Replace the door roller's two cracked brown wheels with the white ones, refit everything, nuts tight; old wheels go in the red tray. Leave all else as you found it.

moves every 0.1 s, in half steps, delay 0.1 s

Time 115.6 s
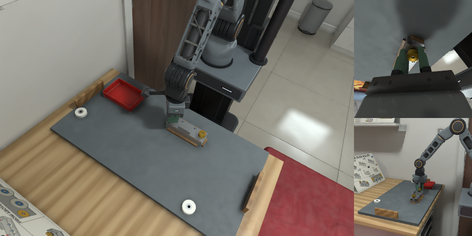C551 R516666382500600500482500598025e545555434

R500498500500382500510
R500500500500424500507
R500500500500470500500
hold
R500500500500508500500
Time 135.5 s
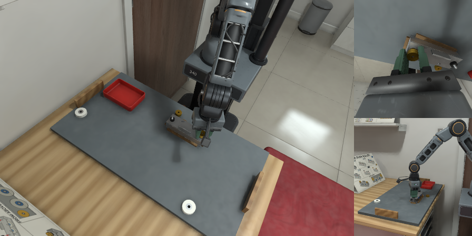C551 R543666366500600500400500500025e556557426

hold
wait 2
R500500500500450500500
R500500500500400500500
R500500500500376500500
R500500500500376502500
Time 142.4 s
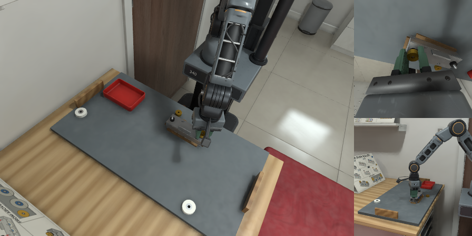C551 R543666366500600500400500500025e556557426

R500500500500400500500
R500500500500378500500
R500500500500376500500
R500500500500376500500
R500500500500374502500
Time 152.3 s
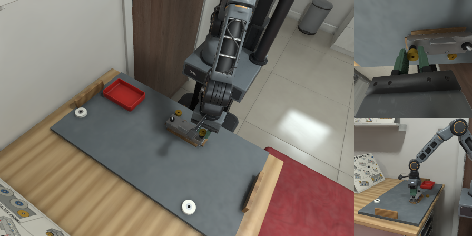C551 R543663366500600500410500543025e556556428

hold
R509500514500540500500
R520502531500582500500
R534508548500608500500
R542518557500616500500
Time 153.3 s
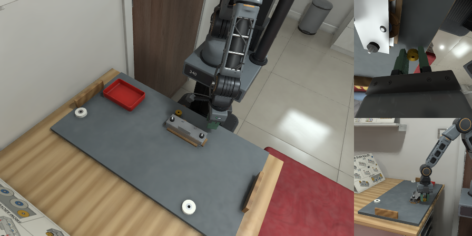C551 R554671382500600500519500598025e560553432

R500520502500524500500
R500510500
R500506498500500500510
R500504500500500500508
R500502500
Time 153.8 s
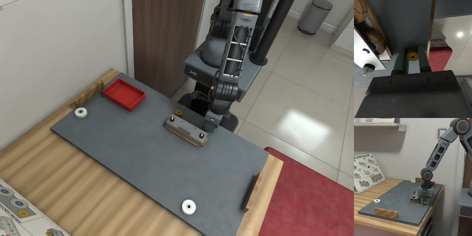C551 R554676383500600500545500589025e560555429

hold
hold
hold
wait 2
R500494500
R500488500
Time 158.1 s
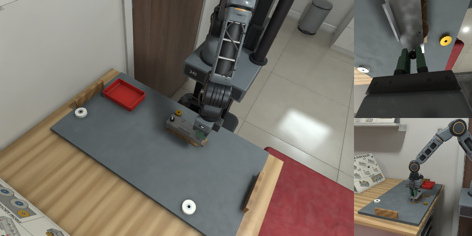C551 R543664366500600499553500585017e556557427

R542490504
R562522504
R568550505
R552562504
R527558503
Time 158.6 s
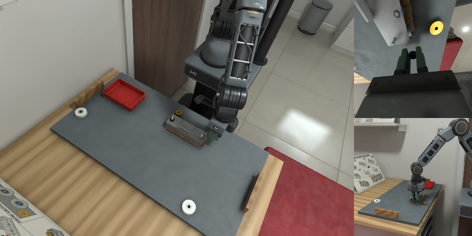C551 R556669367500600500553500585017e561556426

R509542502
R502524500
R498510500
R498508500500500500510
R500504500500500500509
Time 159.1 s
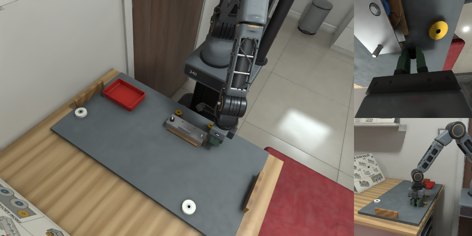C551 R557677368500600500553500585017e562560421

hold
hold
hold
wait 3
R500496500
R500492500
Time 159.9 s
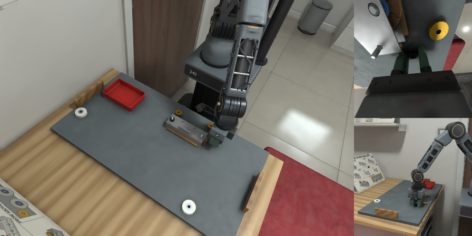C551 R558677367500600500553500585026e562561421

R500486500
R498478500500500500505
R493460504
R483444507
R453430518
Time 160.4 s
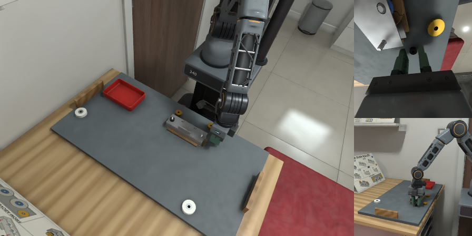C551 R557672368500600500553500585026e562558424

R418426531
R388442543
R377466547
R375494546
R382516544
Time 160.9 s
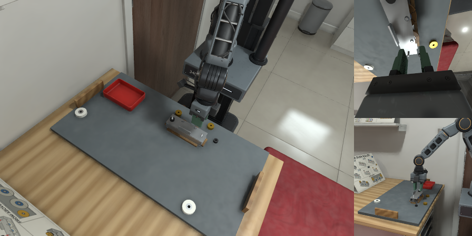C551 R535657376501600499553500585031e555551437

R413532532
R447536519
R479524508
R495510503
hold
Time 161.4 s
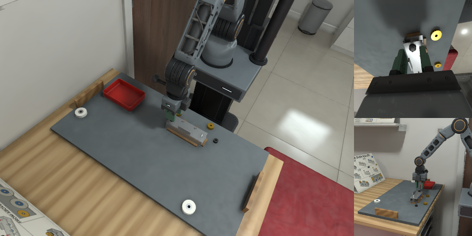C551 R516662382501600500553500585031e546553436

hold
hold
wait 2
R498510500
R498520498
R500524498
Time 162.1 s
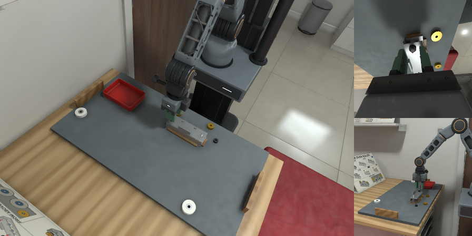C551 R516663383500600500553500585031e545553436

R500522500
R500518500
R500512500
hold
hold
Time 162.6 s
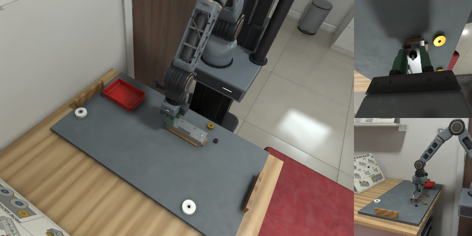C551 R516668382500600500553500585031e544556433

R500500500500500500470
hold
hold
hold
hold
hold
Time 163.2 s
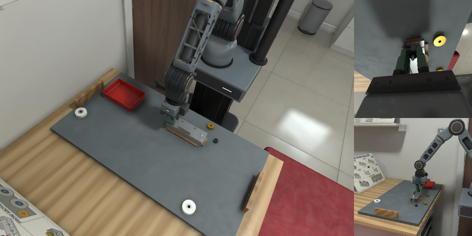C551 R516669382500600500553500585017e544556433

hold
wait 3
R500492500
R500482500
R500472500
R499468504
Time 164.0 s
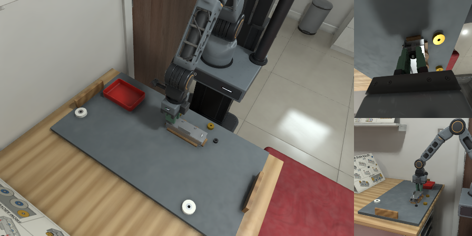C551 R516666382500600500553500585017e544555434

R492474520
R484490540
R477522558
R476550564
R481562549
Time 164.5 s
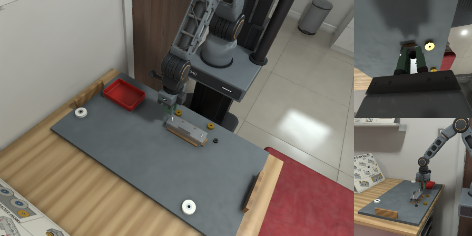C551 R513665391501600499553500585017e545552439

R489560527
R498542509
R500524502
R500512500
R500506498500500500510
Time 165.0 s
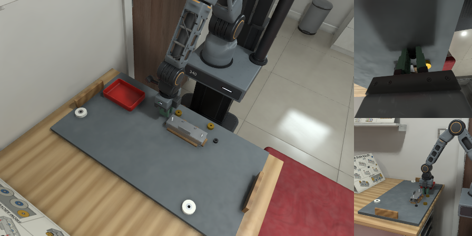C551 R511676396500600500553500585017e539556435

R500504498500500500509
hold
hold
hold
hold
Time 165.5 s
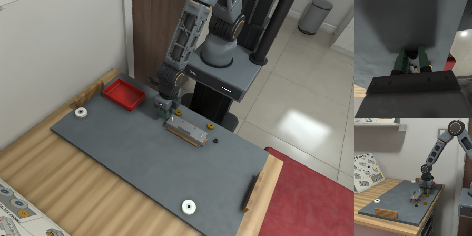C551 R511677396500600500553500585026e538556435

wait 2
R500494500
R500490500
R500486502
R500480500500500500495
R505462493
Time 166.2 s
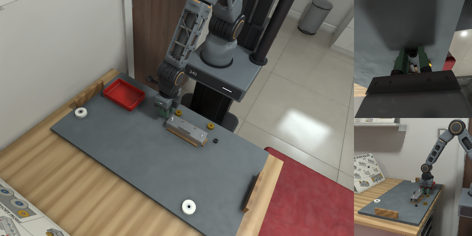C551 R511675396500600500553500585026e539556436

R513444481
R529430451
R545430421
R559454400
R563482397
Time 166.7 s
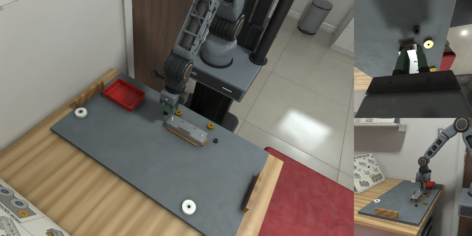C551 R516661387500600500553500585021e547551439

R547514421
R527530454
R511526482
hold
R500502500
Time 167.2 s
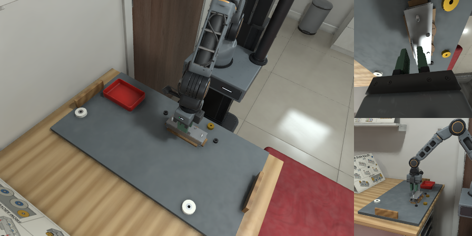C551 R527663370500600500553500585021e549556430

hold
hold
hold
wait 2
R502516500
R502530500
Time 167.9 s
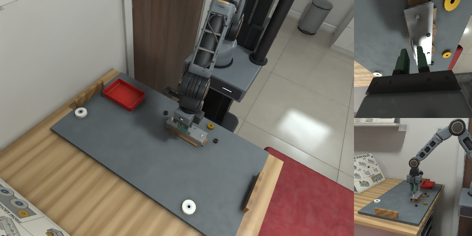C551 R527663370500600500553500585021e549556429

R502530500
R500518500
R500508502
hold
hold
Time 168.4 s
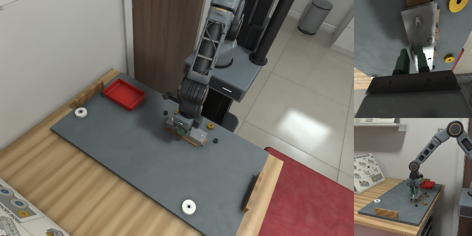C551 R527668370500600500553500585021e548558427

R500500500500500500480
hold
hold
hold
hold
hold
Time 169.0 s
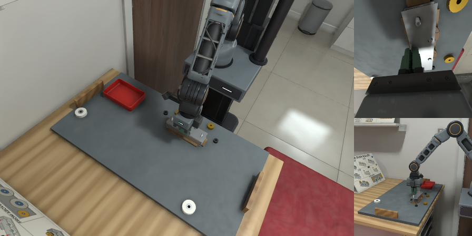C551 R527668370500600500553500585004e548558427

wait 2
R498490500
R498480500
R500468500
R499464496
R488468480
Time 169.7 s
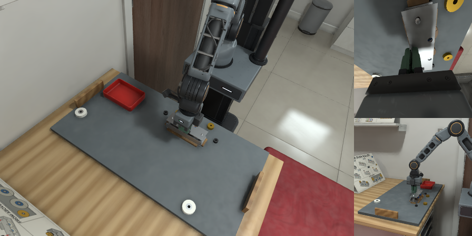C551 R527665370500600500553500585003e549557428

R473484458
R459516437
R455546428
R466566444
R481566469
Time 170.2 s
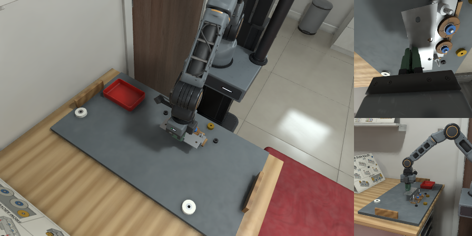C551 R520665358501600500553499585003e545564421

R492546489
R497526496
R500512500
R500508500500500500513
hold
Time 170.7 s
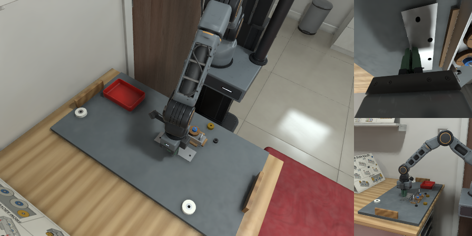C551 R517676354500600500553500585003e542571415

hold
hold
hold
hold
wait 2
R500492502
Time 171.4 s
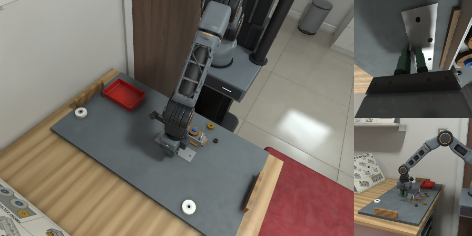C551 R517676354500600500553500585016e542572415

R500484502
R500476500
R500470502500500500514
R505462513
R511458534
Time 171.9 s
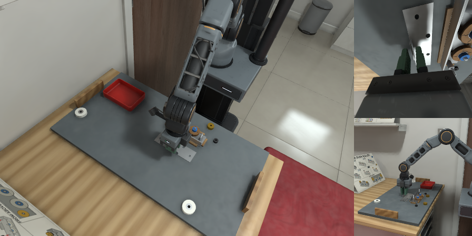C551 R517671355500600500553500585016e543569417

R521464563
R530474588
R534488597
R532502589
R524514567
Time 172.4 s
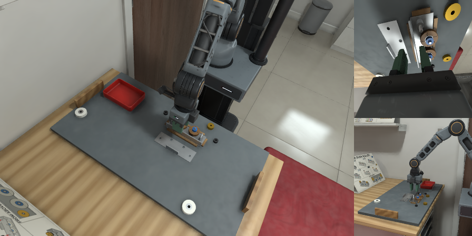C551 R524664374500600499553501585030e548556430

R514520540
R506516517
R501506506
hold
hold
hold
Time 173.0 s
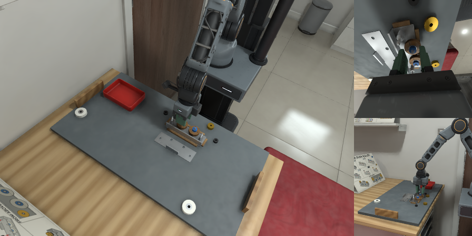C551 R526667382500600500553500585030e549553434

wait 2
R500514498
R500526498
R500526498
R500516500
hold
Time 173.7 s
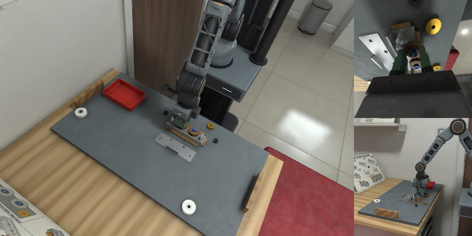C551 R526671381500600500553500585030e548555431

R500502500
hold
R500500500500500500470
hold
hold
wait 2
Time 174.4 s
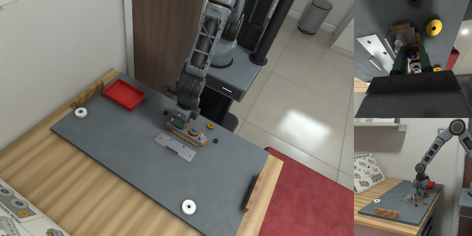C551 R526672381500600500553500585025e548556431

hold
hold
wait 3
R500492500
R500484500
R500476500
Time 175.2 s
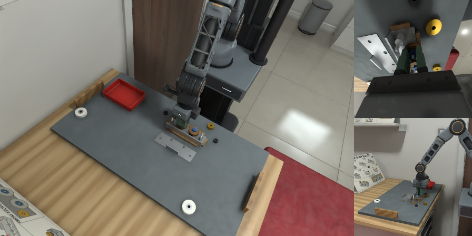C551 R526671381500600500553500585017e548555431

R502474502
R509478514
R519490531
R530510547
R536530556
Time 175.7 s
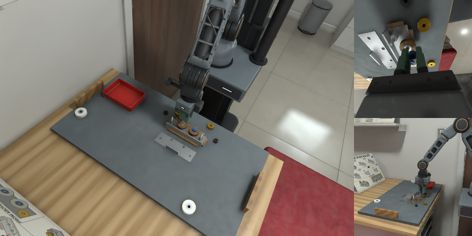C551 R529666386500600500553500585017e550552436

R528542545
R516544527
R506534509
R502522502
R500512500
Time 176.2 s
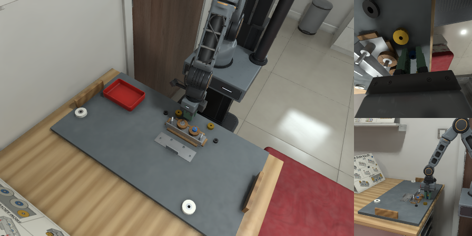C551 R534676394500600500553500585017e551552435

R500506500500500500510
R500504500500500500509
hold
hold
hold
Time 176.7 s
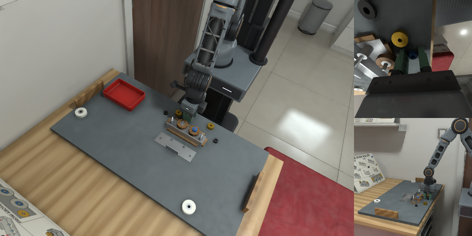C551 R534677394500600500553500585026e550553433

hold
R500494500
R500490500
R500484500
R500478498500500500505
R502466487
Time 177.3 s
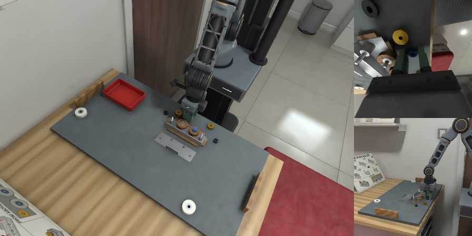C551 R534675394500600500553500585026e550553435

R504456471
R512458438
R515468413
R514490420
R509506445
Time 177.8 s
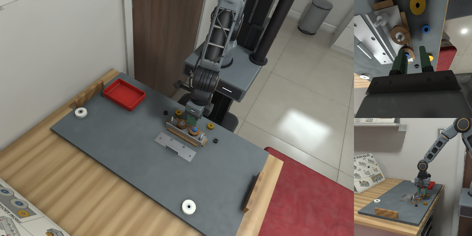C551 R536665380500600500553500585031e554552435

R505510473
hold
hold
hold
hold
hold
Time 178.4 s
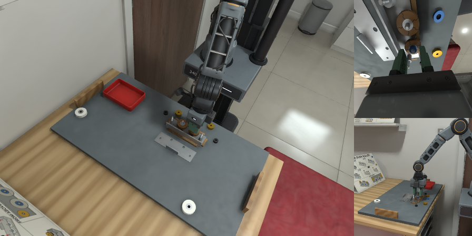C551 R537667375500600500553500585031e554555430

hold
R500512500
R500524500
R500526500
R500518500
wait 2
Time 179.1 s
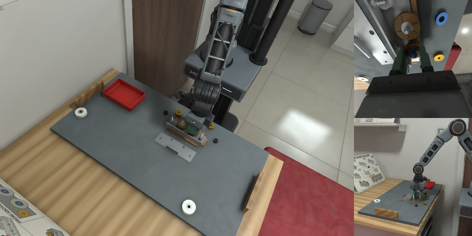C551 R537671375500600500553500585031e553557428

hold
R500500502500500500470
hold
hold
hold
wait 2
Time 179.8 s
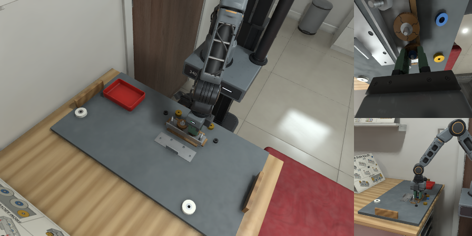C551 R538672375500600500553500585018e553557427

hold
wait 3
R500492500
R500484500
R500476500
R500474502
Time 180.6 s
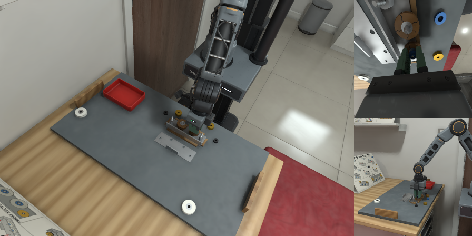C551 R538670375500600500553500585017e553556428

R509478514
R519490531
R530510547
R535528554
R527542543
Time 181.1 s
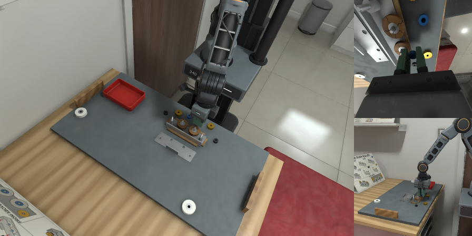C551 R542668382500600500553500585017e555552434

R515544525
R506534511
R503522504
R500512500
R500508498500500500510
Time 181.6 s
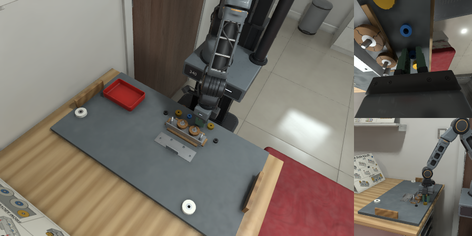C551 R545676387500600500553500585017e556554431

R500502498500500500509
hold
hold
hold
hold
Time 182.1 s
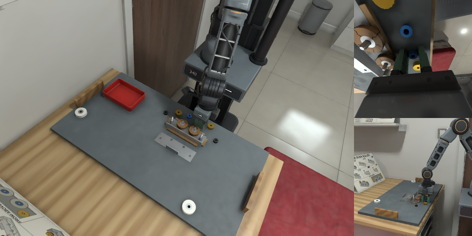C551 R545677387500600500553500585026e556554430

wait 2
R500492502
R500482502
R500472500
R498466498500500500521
R491462487
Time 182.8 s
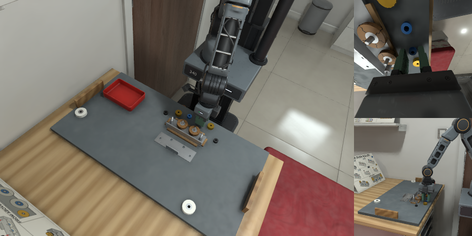C551 R545673387500600500553500585026e556553433

R483462475
R473472457
R467484446
R470498455
R480508469
